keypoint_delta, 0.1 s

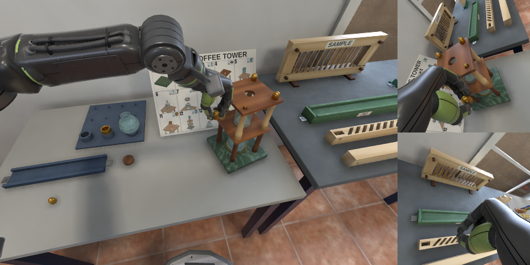R 490 210 410, 0 100 -1, 37 1 93, 0, tips 15 41 123, 18 52 125, 7 44 68, -10 41 61, -22 40 55. L 41 316 340, 2 100 2, -79 3 -61, 11, tips 16 -35 123, 24 -61 125, 7 -61 125, -10 -42 56, -22 -42 51. Base. Camera 1303, 0 75 66, 100 0 0

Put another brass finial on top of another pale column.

R500500500500500500500500500t501503499i500498499m500500500r500500500l500500500 L540465508509500510493500496t501484494i498507498m500508496r500500500l500500500 B500500500
